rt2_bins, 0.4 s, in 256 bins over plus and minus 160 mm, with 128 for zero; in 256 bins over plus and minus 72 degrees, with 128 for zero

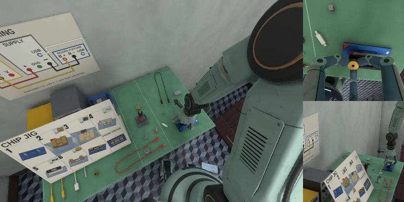R 299 71 38, 0 0 -100, 21 -98 0, 21, tips 0 -20 132, 16 9 132, -15 9 132. Base. Camera 38 219 709, 49 7 -87, 13 -99 0

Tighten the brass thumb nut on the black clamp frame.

0 128 128 128 128 128 37 244 128 128 128 128 128 128 128 128 128 128 128 128
